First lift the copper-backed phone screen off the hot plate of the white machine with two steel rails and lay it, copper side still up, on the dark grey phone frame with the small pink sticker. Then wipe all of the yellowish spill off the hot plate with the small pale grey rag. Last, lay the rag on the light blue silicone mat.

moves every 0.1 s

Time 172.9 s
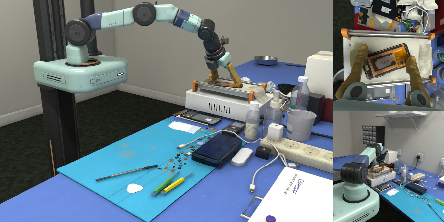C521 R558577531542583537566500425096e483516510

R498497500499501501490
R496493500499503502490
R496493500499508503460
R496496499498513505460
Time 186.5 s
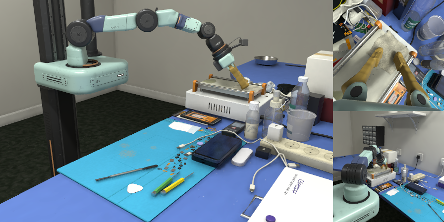C521 R570576516561579491486500401029e484521516

hold
R498502501
hold
R498502502501500502500
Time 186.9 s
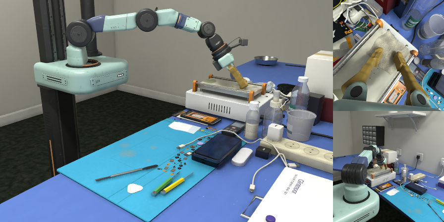C521 R570576517560579492486500401029e484521516

R492502505501500504500
R486502509501500507500
R481502514501500510500
R479502516502500511500
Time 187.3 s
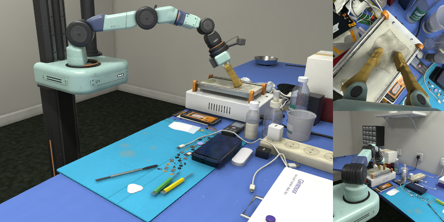C521 R564576521552585492486500401029e483520518

R477502516502501511500
R477502515502502511500
R480502513502502510500
R485502511502502508490
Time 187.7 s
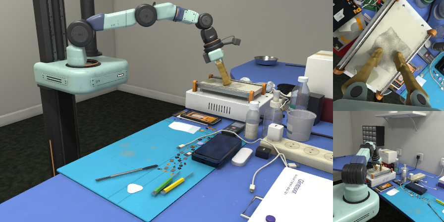C521 R556576526540591493483500401029e483518520

R491502506501501504490
R496502503501500502490
R498503501
hold
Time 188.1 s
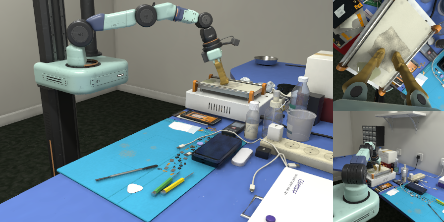C521 R555577527538592494483501401019e483518521

R499503501500500500490
R499504501500500500490
R499504501500501501490
hold
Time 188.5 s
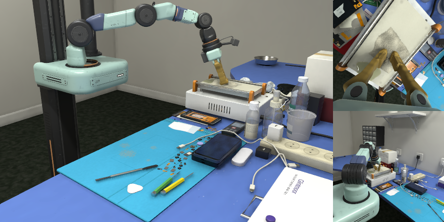C521 R554577527538592493482500402009e483518521

R500503501500500500495
R500503501500500500495
R500503501500500501495
hold
